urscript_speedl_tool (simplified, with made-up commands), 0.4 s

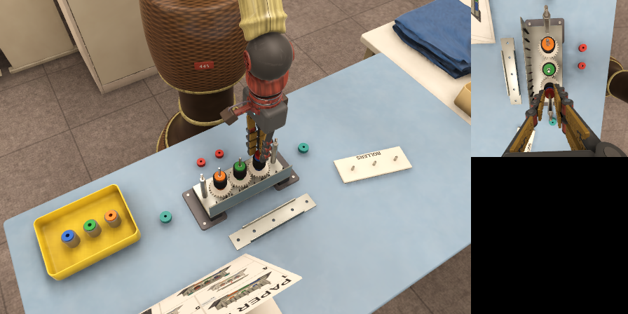R 56 706 503, 0 100 0, -51 0 86, 19. Base. Camera 817, 0 82 57, 100 0 0

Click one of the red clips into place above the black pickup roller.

speedl(in_tool([0.002, -0.004, -0.014, 0.00, 0.00, 0.00]), a=5)
rq_move(232)
set_base([0.000, 0.000, 0.000])
